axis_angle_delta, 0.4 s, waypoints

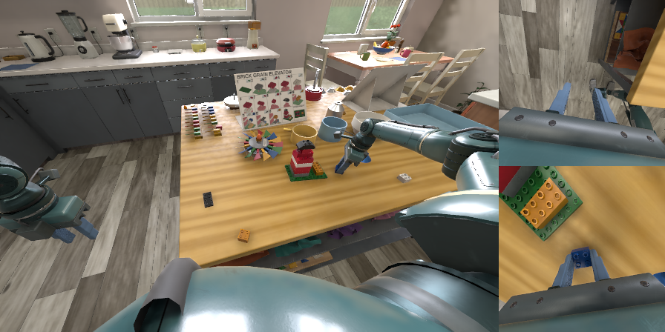R 467 -579 821, 11 13 -99, 75 -67 0, 30. L 417 295 931, 0 1 -100, -17 -99 -1, 41. Base. Head -20 44. Camera 107 -28 1337, 68 -25 -69, -34 -94 0

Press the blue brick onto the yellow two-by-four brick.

right position: 1.2 2.1 4.1; rotation: 0.03 -0.02 1.00 6.7; gripper: 0.1
left position: 0.0 0.0 0.0
base: 0.0 0.0 0.0
